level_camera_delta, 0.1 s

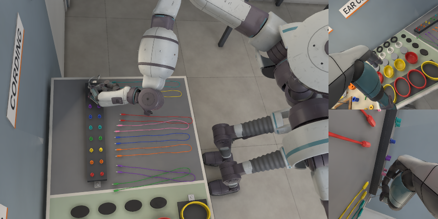R -74 1028 624, -49 38 78, -85 0 -53, 0, tips 24 52 131, 28 69 136, 9 55 85. L 377 815 -39, 0 100 0, 99 0 11, 119, tips 21 14 152, 30 -130 154, 6 -130 154. Base. Camera 1068, 17 87 46, 98 -19 0

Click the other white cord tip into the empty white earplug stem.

R503484497498501498500t500495502i500502500m500500506 L500500500 B500500500
